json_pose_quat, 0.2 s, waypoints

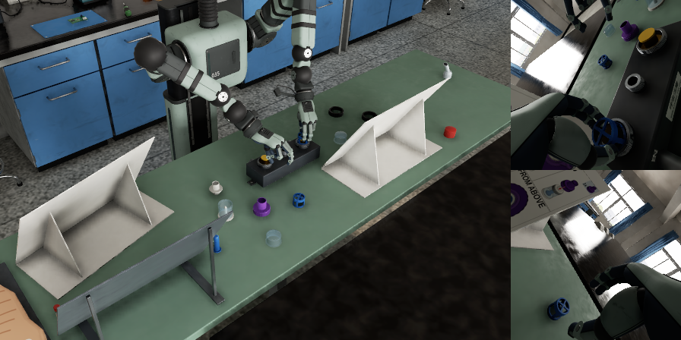R 557 -111 136, 30 12 -95, 88 35 33, 51, tips 12 8 105, 20 71 105, 5 71 105, -8 34 55. L 460 84 91, 1 -1 -100, -90 44 -1, 31, tips 12 -17 104, 20 -62 105, 5 -61 105, -9 -36 47. Base. Camera 1472 -967 1097, -60 50 -62, 64 77 0
{"right": {"position": [0.557, -0.111, 0.136], "rotation": [0.093, 0.555, 0.815, 0.137], "gripper": 0.051, "thumb": [0.012, 0.008, 0.105], "index": [0.020, 0.071, 0.105], "middle": [0.005, 0.071, 0.105], "ring": [-0.008, 0.034, 0.055]}, "left": {"position": [0.460, 0.084, 0.091], "rotation": [0.002, -0.531, 0.848, -0.007], "gripper": 0.031, "thumb": [0.012, -0.017, 0.104], "index": [0.020, -0.062, 0.105], "middle": [0.005, -0.061, 0.105], "ring": [-0.009, -0.036, 0.047]}, "base": [0.000, 0.000, 0.000]}

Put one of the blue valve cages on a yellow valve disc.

{"right": {"thumb": [0.012, 0.007, 0.105], "index": [0.020, 0.071, 0.106]}, "left": {"position": [0.459, 0.085, 0.092], "gripper": 0.016, "thumb": [0.013, -0.027, 0.102], "index": [0.019, -0.055, 0.104], "middle": [0.005, -0.058, 0.104]}}
